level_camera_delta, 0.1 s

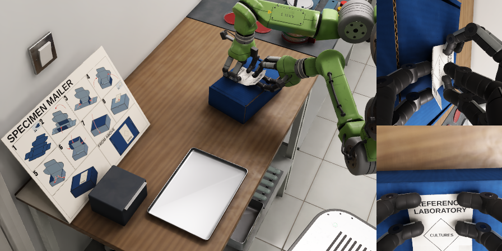R 174 1050 1240, -3 100 2, 65 0 76, 36, tips 19 -26 131, 18 26 130, -18 25 130, -18 -26 130. L 236 1015 1193, -68 57 46, -45 -82 36, 12, tips 18 12 146, 18 -16 147, -18 -13 146, -18 13 146. Base. Camera 1129, 0 72 69, 100 0 0

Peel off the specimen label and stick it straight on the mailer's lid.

R501504500500500500499t500499500i500500500m500501502r500499500 L500500499500500500519t500509500i500489498m500491500r500507501 B500500500
